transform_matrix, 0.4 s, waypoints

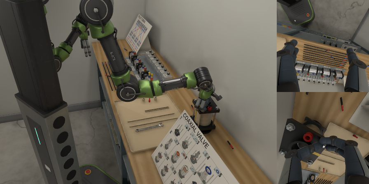R 454 -555 1029, 0 0 -100, -100 9 0, 0, tips 0 -8 129, 12 2 127, -12 13 132. L 414 320 1136, 0 0 -100, 42 91 0, 126, tips 0 75 145, 12 -74 147, -12 -74 147. Base. Camera -518 -900 1780, 65 52 -55, 63 -78 1
right matrix: -0.091 -0.996 -0.004 0.454 -0.996 0.091 -0.002 -0.555 0.002 0.004 -1.000 1.029; gripper: 0.000; thumb: 0.000 -0.008 0.129; index: 0.012 0.002 0.127; middle: -0.012 0.013 0.132
left matrix: -0.906 0.422 0.001 0.414 0.422 0.906 0.000 0.320 -0.001 0.000 -1.000 1.136; gripper: 0.126; thumb: 0.000 0.075 0.145; index: 0.012 -0.074 0.147; middle: -0.012 -0.074 0.147
base: 0.000 0.000 0.000

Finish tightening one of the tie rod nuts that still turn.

right matrix: -0.206 -0.979 -0.005 0.454 -0.979 0.206 -0.001 -0.555 0.002 0.005 -1.000 1.028; gripper: 0.001; thumb: 0.000 0.006 0.119; index: 0.012 -0.003 0.124; middle: -0.012 -0.003 0.123
left matrix: -0.906 0.422 0.001 0.414 0.422 0.906 -0.001 0.319 -0.002 0.000 -1.000 1.136
